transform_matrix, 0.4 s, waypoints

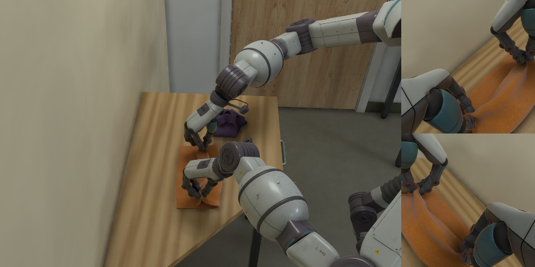R 715 -79 828, -2 0 -100, 92 39 -2, 0, tips 21 45 154, 30 62 155, 5 63 154. L 706 121 830, 0 0 -100, -96 27 0, 0, tips 22 -47 153, 30 -69 154, 6 -65 155. Base. Camera 655 1050 2010, 4 -71 -71, -100 -6 0
right matrix: -0.393 0.919 -0.018 0.715 0.919 0.393 0.003 -0.079 0.010 -0.015 -1.000 0.828; gripper: 0.000; thumb: 0.021 0.045 0.154; index: 0.030 0.062 0.155; middle: 0.005 0.063 0.154
left matrix: -0.269 -0.963 0.001 0.706 -0.963 0.269 -0.003 0.121 0.002 -0.002 -1.000 0.830; gripper: 0.000; thumb: 0.022 -0.047 0.153; index: 0.030 -0.069 0.154; middle: 0.006 -0.065 0.155
base: 0.000 0.000 0.000

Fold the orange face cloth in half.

right matrix: -0.393 0.919 -0.013 0.720 0.920 0.393 0.003 -0.079 0.008 -0.011 -1.000 0.822; thumb: 0.025 0.077 0.141; index: 0.028 0.042 0.146; middle: 0.007 0.055 0.149
left matrix: -0.269 -0.963 0.005 0.710 -0.963 0.269 -0.003 0.122 0.001 -0.006 -1.000 0.825; thumb: 0.025 -0.076 0.141; index: 0.029 -0.052 0.146; middle: 0.007 -0.055 0.150
